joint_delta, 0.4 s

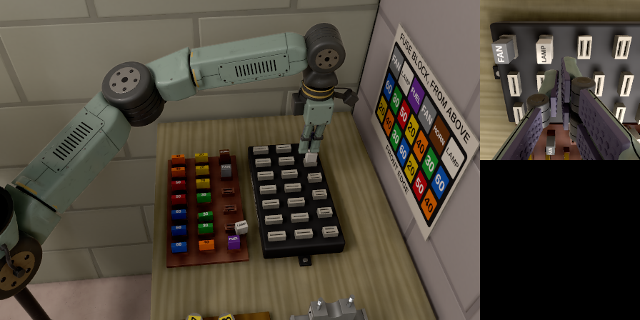R joints -55 108 89 57 75 101 -5, 807 267 124, 0 0 -100, 1 -100 0, 3. Torso joints 582. Base. Camera 586 -425 823, 7 68 -73, 100 -9 1

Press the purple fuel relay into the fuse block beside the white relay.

R383519449778450472330529 B500500500
